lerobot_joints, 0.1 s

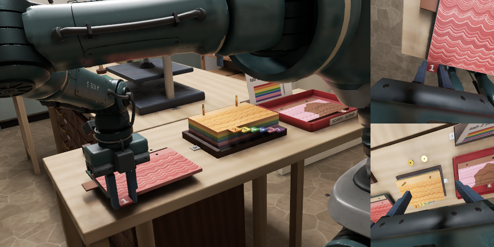R joints 103 39 -103 92 -81 85 62, 502 -186 209, 2 -1 -100, -18 -98 0, 110. L joints 95 75 -124 123 -106 66 -137, 330 329 41, 0 1 -100, -14 -99 -1, 26. Torso joints 448. Base. Camera -252 615 423, 74 -58 -35, -64 -77 -8
{"right_j1.pos": 103.5, "right_j2.pos": 38.8, "right_j3.pos": -103.0, "right_j4.pos": 92.1, "right_j5.pos": -80.6, "right_j6.pos": 84.9, "right_j7.pos": 62.0, "right_grip.pos": 100, "left_j1.pos": 95.3, "left_j2.pos": 75.0, "left_j3.pos": -124.5, "left_j4.pos": 123.0, "left_j5.pos": -106.2, "left_j6.pos": 65.6, "left_j7.pos": -136.9, "left_grip.pos": 24, "t1.pos": 448.3, "forward.pos": 0.0, "left.pos": 0.0, "turn_left.pos": 0.0}

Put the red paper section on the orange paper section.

{"right_j1.pos": 103.5, "right_j2.pos": 38.8, "right_j3.pos": -103.0, "right_j4.pos": 92.2, "right_j5.pos": -80.6, "right_j6.pos": 84.9, "right_j7.pos": 61.9, "right_grip.pos": 100, "left_j1.pos": 96.9, "left_j2.pos": 74.8, "left_j3.pos": -123.0, "left_j4.pos": 124.8, "left_j5.pos": -104.6, "left_j6.pos": 68.2, "left_j7.pos": -135.8, "left_grip.pos": 0, "t1.pos": 448.3, "forward.pos": -0.1, "left.pos": 0.2, "turn_left.pos": 0.0}
